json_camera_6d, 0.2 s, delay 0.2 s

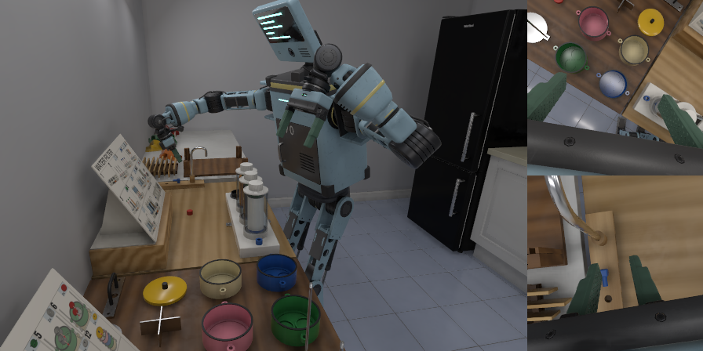R -419 -84 1679, 40 81 43, 30 32 -90, 34. L 79 -99 873, -39 92 9, -53 -30 80, 110. Base. Camera 654, 1 -94 -33
{"right": {"position": [-0.419, -0.084, 1.679], "rotation": [0.867, -0.484, 0.118, 0.302, 0.322, -0.897], "gripper": 0.034}, "left": {"position": [0.079, -0.099, 0.873], "rotation": [-0.754, -0.267, -0.600, -0.527, -0.301, 0.795], "gripper": 0.110}, "base": [0.000, 0.000, 0.000]}

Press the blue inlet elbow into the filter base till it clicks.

{"right": {"position": [-0.440, -0.034, 1.733], "rotation": [0.898, -0.435, 0.055, 0.218, 0.333, -0.917], "gripper": 0.034}, "left": {"position": [0.079, -0.098, 0.873], "rotation": [-0.754, -0.267, -0.600, -0.527, -0.301, 0.795], "gripper": 0.110}, "base": [0.000, 0.000, 0.000]}
